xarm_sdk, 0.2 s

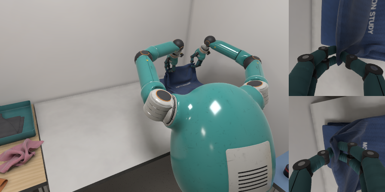R 710 -269 1017, 51 12 -85, -83 -19 -52, 2, tips 0 -11 145, 12 8 145, -12 8 146. L 665 -58 1015, 52 -4 -86, -84 -24 -49, 1, tips 0 13 144, 12 -6 146, -12 -4 147. Base. Camera -564 496 1531, 84 -26 -48, -28 -96 3
right.set_servo_cartesian([710.5, -268.8, 1016.8, -148.4, -0.1, -76.9])
right.set_gripper_position(14)
right.move_thumb(0.0, -11.2, 145.0)
right.move_index(11.5, 8.4, 145.4)
right.move_middle(-11.5, 7.6, 145.7)
left.set_servo_cartesian([664.7, -57.6, 1014.7, -150.1, -8.8, -79.2])
left.set_gripper_position(7)
left.move_thumb(0.0, 13.1, 144.4)
left.move_index(11.5, -5.8, 146.3)
left.move_middle(-11.5, -4.2, 146.7)
base.move(0.0, 0.0, 0.0)

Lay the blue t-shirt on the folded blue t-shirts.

right.set_servo_cartesian([722.4, -265.3, 1009.9, -147.3, 0.1, -77.4])
right.set_gripper_position(0)
right.move_thumb(0.0, 18.9, 126.1)
right.move_index(11.5, -14.8, 133.5)
right.move_middle(-11.5, -15.3, 133.6)
left.set_servo_cartesian([676.5, -54.2, 1007.7, -149.4, -9.3, -79.4])
left.set_gripper_position(0)
left.move_thumb(0.0, -16.8, 126.9)
left.move_index(11.5, 18.0, 132.6)
left.move_middle(-11.5, 21.0, 132.1)
base.move(0.2, 0.0, 0.0)
